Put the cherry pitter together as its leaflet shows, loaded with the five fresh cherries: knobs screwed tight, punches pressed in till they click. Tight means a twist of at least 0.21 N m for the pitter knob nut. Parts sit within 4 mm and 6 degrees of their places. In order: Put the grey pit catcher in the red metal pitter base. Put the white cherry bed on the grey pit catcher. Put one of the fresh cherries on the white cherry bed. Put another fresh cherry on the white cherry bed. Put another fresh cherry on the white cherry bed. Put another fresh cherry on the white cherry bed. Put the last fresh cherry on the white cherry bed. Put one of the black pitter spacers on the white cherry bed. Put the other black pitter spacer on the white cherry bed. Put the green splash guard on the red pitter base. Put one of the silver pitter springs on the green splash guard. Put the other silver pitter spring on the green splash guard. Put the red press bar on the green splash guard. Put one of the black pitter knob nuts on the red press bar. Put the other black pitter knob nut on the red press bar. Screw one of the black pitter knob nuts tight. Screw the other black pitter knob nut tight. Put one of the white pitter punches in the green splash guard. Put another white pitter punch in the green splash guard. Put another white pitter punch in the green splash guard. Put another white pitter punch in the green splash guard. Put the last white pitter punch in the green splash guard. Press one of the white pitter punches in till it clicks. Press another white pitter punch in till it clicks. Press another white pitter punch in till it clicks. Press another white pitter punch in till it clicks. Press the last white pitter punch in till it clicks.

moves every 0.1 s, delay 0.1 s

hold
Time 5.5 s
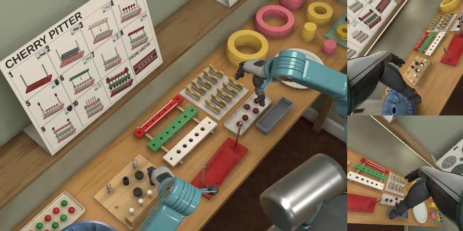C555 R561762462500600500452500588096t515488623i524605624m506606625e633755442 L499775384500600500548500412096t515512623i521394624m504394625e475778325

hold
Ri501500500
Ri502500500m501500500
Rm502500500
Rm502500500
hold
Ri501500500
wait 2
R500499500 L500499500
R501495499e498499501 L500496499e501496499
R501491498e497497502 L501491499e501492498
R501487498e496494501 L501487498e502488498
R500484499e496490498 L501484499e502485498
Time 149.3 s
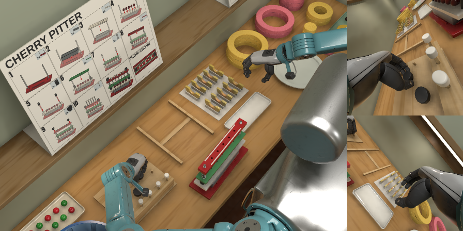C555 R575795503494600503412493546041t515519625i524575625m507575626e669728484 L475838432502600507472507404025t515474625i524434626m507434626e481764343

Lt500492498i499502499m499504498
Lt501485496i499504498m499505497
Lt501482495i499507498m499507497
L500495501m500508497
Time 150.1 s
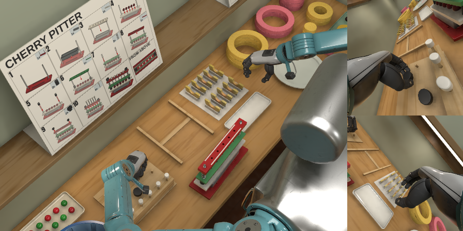C555 R575795503494600503412493546041t515519625i524575625m507575626e669728484 L476834432502600507472507404022t515473624i524436625m506436626e480761342

L539477512500498500500
L543476513500498499500
L545476514500498499500
L545477514500498499500
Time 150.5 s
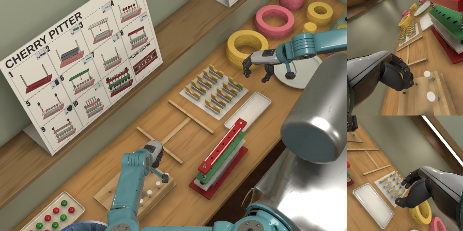C555 R575795503494600503412493546041t515519625i524575625m507575626e669728484 L491824437501600507475507404022t515473624i524436625m506436626e477755343

L545477514500498499500
L544476515500498499500
L544476515500498500500
L544477515500498500500
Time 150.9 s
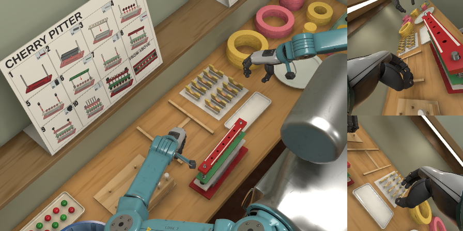C555 R575795503494600503412493546041t515519625i524575625m507575626e669728484 L510815442502600507477507403022t515473624i524436625m506436626e478756349

L544477515500498500500
L544477516500498500500
L544477516500498500500e514497534
L544478517e517495536
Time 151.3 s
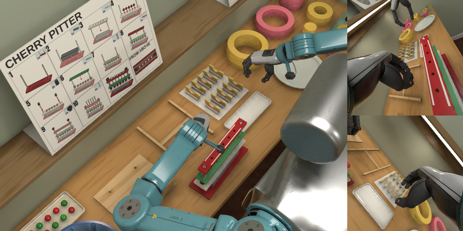C555 R575795503494600503412493546041t515519625i524575625m507575626e669728484 L528805449501600507480507402022t515473624i524436625m506436626e483757361

L545480517500499500500e521496537
L544483518500498500500e525497536
L542488518e527498533
L535493515501499500500e524499526
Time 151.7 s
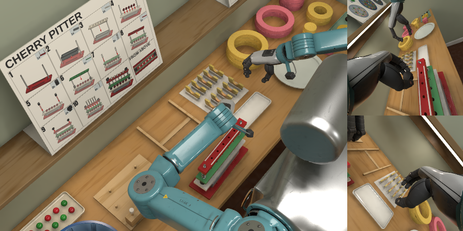C555 R575795503494600503412493546041t515519625i524575625m507575626e669728484 L547797456501600507483507402022t515473624i524436625m506436626e492755376

L524498510
L513500506
L506501503
L503501501
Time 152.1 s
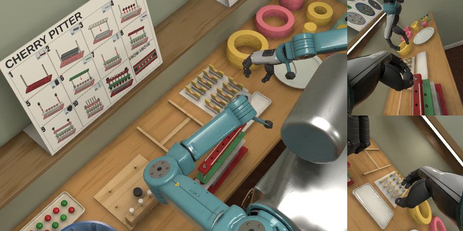C555 R575795503494600503412493546041t515519625i524575625m507575626e669728484 L558795461501600507484507402022t515473624i524436625m506436626e500755384

L501500501
hold
L500500500500499500500
hold
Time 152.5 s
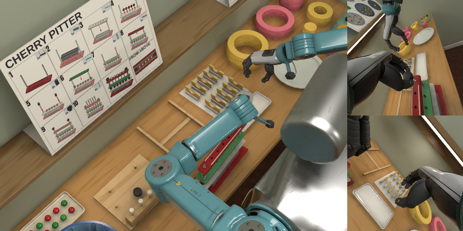C555 R575795503494600503412493546041t515519625i524575625m507575626e669728484 L559795461501600507483507402022t515473624i524436625m506436626e500755384

hold
hold
L500504500
L500508500
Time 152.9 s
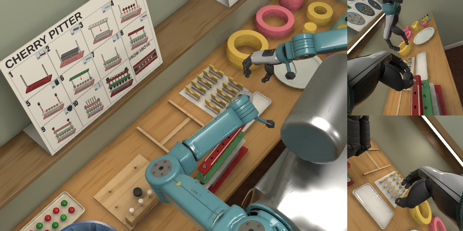C555 R575795503494600503412493546041t515519625i524575625m507575626e669728484 L559795461501600507484508402022t515473624i524436625m506436626e500755384

L500509500
L500507500
L500506500
L500506500
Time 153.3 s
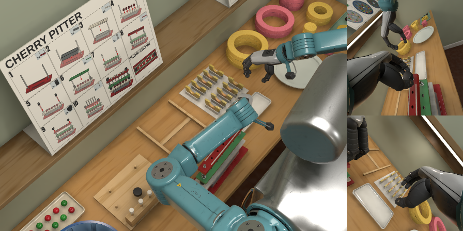C555 R575795503494600503412493546041t515519625i524575625m507575626e669728484 L559798461501600507484507402022t515473624i524436625m506436626e501757384

hold
L500502499
hold
hold
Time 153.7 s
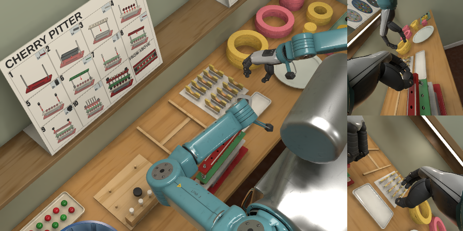C555 R575795503494600503412493546041t515519625i524575625m507575626e669728484 L559800461501600508484508402022t515472624i524435625m506435626e501758384

Lt500493498i499504499m500505498
Lt500501500i500501500m500501500
Li500499500m500499500
Lt500501500i500498500m500498500
Lt500502500i500498500m500498500
Lt500503500i500498500m500498500
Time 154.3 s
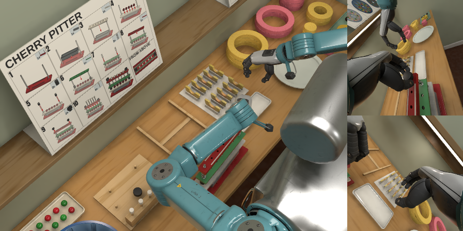C555 R575795503494600503412493546041t515519625i524575625m507575626e669728484 L559800461501600507484508402026t515474624i524433626m506433626e501758383

Lt500506500i500493499m500493499
Lt500504500m500493498
Li499496500m500495499
Lm500499500
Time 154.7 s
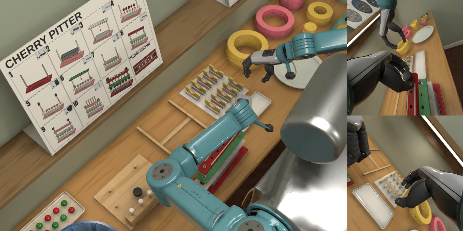C555 R575795503494600503412493546041t515519625i524575625m507575626e669728484 L559800461501600507484507402036t515478624i524428625m506427625e501758383

L500499500t500501500
L500497500m500501500
L500493500m500501500
L499486500
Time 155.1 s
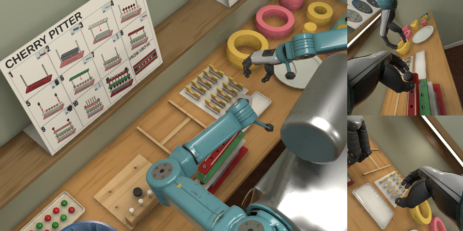C555 R575795503494600503412493546041t515519625i524575625m507575626e669728484 L559799461501600507484507401038t515479624i523427626m506426625e501758384

L492485499
L479489498
L466494495
L456498492
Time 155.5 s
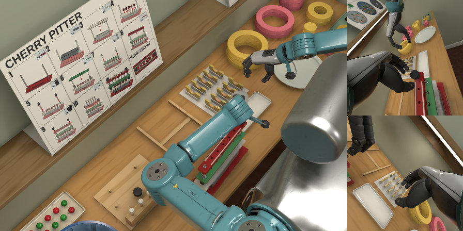C555 R575795503494600503412493546041t515519625i524575625m507575626e669728484 L553794460501600507484507402038t515479624i523427626m506427625e498755382

L451502489
L449505487e473493469
L450506486e476493468
L451509484
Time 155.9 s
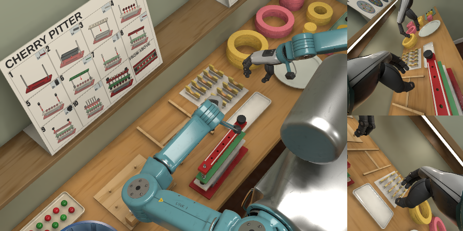C555 R575795503494600503412493546041t515519625i524575625m507575626e669728484 L533795456501600508484508402038t515479624i523427626m506427625e487753371

L452511481
L453513479
L455515478
L456517476
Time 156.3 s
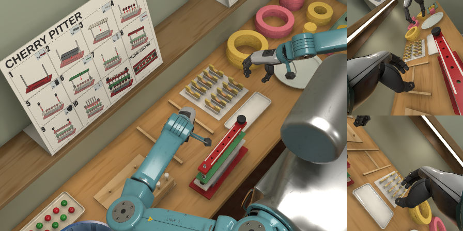C555 R575795503494600503412493546041t515519625i524575625m507575626e669728484 L513799448501600508484508402038t515479624i523427626m506427625e479752356

L458519474
L460522472
L464525471
L466526470e497499471
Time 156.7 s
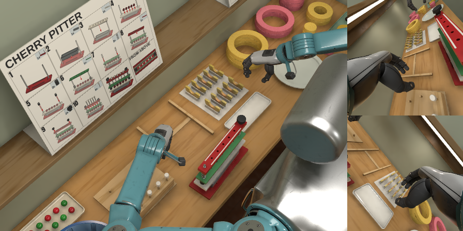C555 R575795503494600503412493546041t515519625i524575625m507575626e669728484 L495808437501600508484508402038t515479624i523427626m506427625e476753341

L468529470
L470531470
L474533471
L476533474
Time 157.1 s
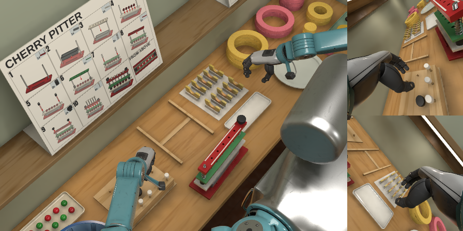C555 R575795503494600503412493546041t515519625i524575625m507575626e669728484 L482820424501600508484508402038t515480624i523427626m506427625e475754329

L481529480
L486521487
L492512493
L497506497
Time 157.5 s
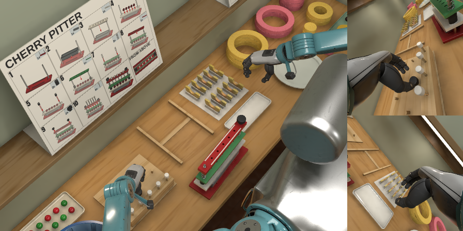C555 R575795503494600503412493546041t515519625i524575625m507575626e669728484 L475831417501600508484508402038t515480624i523427626m506427625e477757324

hold
hold
hold
hold
L500507500
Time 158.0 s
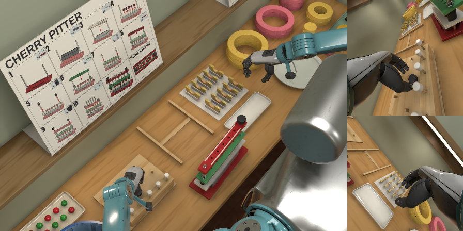C555 R575795503494600503412493546041t515519625i524575625m507575626e669728484 L475832416501600508485508401038t515480624i523427626m506427625e477757324

L500514501
L500516501
L500513500
L500508499
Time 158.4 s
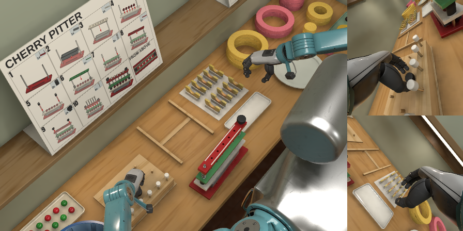C555 R575795503494600503412493546041t515519625i524575625m507575626e669728484 L475837416501600507485508401038t515480624i523427626m506427625e478760326

hold
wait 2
Lt500496500i500505500m500505500
hold
Li500505500m500505500
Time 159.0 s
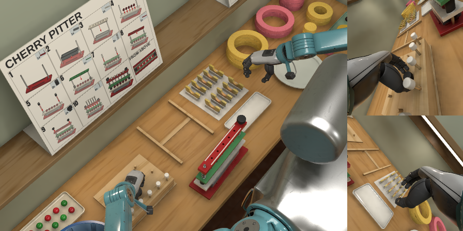C555 R575795503494600503412493546041t515519625i524575625m507575626e669728484 L475838416501600508484508402036t515479624i523427626m506427625e479761326

Lt500497500i500506500m500505500
Lt500497500i500505500m500505500
Li500506500m500505500
Lt500501500i500501500m500505500
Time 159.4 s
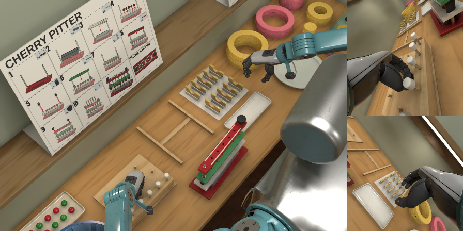C555 R575795503494600503412493546041t515519625i524575625m507575626e669728484 L475838416501600508484508402026t515475624i524434626m506434625e479761326

Lt500497499i500502499m500501499
Lt501490498i499504498m500503498
Lt501485497i499507498m500504498
L500494500
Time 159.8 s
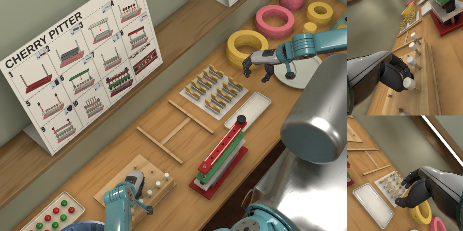C555 R575795503494600503412493546041t515519625i524575625m507575626e669728484 L475838416501600507484508402023t515475624i524436625m506436625e479761326

L500483500t501487497i499507498m500506498
L502470501t501487497i499508498
L507460501e491478492
L517456502t501486497
